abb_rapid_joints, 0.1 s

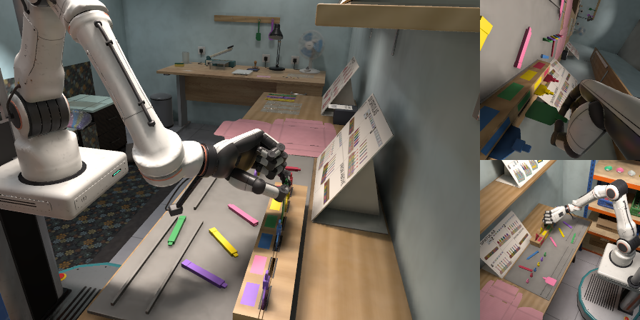R joints 26 26 114 -59 -75 -13, 728 -69 964, 93 2 -36, 0 100 7, 1, tips 25 51 154, 26 81 156, 9 64 89, -14 61 80, -31 60 72. Torso joints 472. Base. Camera 743 -712 1315, -18 89 -42, 98 21 3
MoveAbsJ [25.7,26.1,114.3,-59.1,-74.9,-12.6], vmax, fine, tool0;
g_MoveTo 0.6;
Set_thumb [24.8,50.6,153.6];
Set_index [25.8,81.0,155.5];
Set_middle [9.2,64.0,89.2];
Set_ring [-14.1,60.9,79.6];
Set_little [-31.4,59.7,72.3];
Set_torso [471.5];
Set_base [0.0,0.0,0.0];

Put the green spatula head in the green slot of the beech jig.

MoveAbsJ [25.7,26.3,114.4,-59.0,-74.8,-13.6], vmax, fine, tool0;
g_MoveTo 0.1;
Set_thumb [27.0,67.7,145.9];
Set_index [28.9,63.9,145.8];
Set_middle [9.3,64.0,89.1];
Set_ring [-14.3,60.9,79.3];
Set_little [-30.9,59.7,72.3];
Set_base [0.0,0.1,0.0];
